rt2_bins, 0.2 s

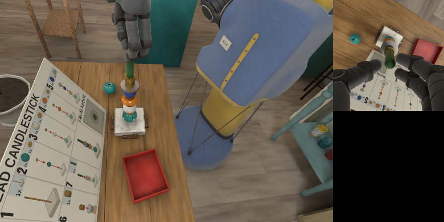R 665 11 353, 0 0 -100, 0 100 0, 24, tips 0 -24 176, 15 23 178, -15 23 178. Camera 862 399 663, -44 -44 -79, -82 54 16

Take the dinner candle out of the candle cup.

0 128 128 100 128 128 128 218 128 129 129 128 127 129 128 127 129
